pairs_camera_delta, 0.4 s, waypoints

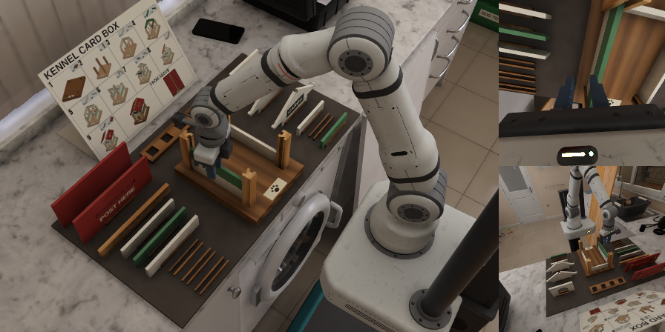R -85 7 1300, -1 59 81, 36 -76 55, 24. Base. Camera 1213, 0 -59 -81

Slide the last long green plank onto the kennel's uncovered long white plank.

position x=-52 y=+48 z=-6 rotation rx=+0.2 ry=-18.7 rz=-25.9 | base forward=+0 left=+0 turn_left=+0.0
